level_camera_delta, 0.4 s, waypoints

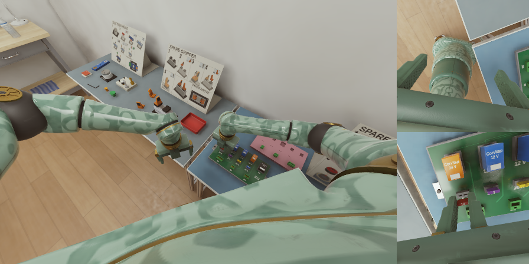R 123 640 337, 1 100 0, 79 -1 -62, 18. L -90 544 246, 0 100 0, 95 0 30, 110. Base. Camera 701, 0 83 56, 100 0 0

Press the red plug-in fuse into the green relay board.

R500505499500500500482 L500500500
